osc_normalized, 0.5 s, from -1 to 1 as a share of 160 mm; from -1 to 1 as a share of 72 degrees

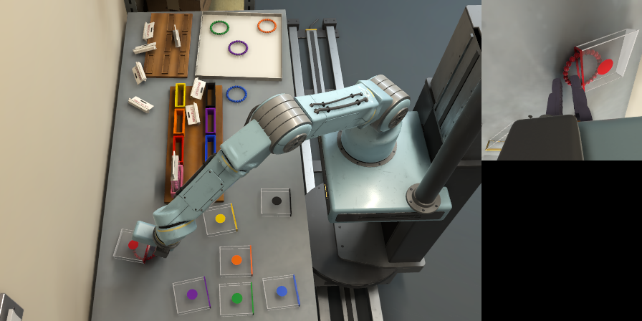R 626 301 22, 29 -6 -96, 93 -20 30, 13. Base. Camera 442 833 1281, -2 -53 -85, -100 3 0

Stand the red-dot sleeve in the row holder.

[-0.010, 0.001, 0.013, -0.009, -0.055, 0.000, -0.35, 0.000, 0.000, 0.000]
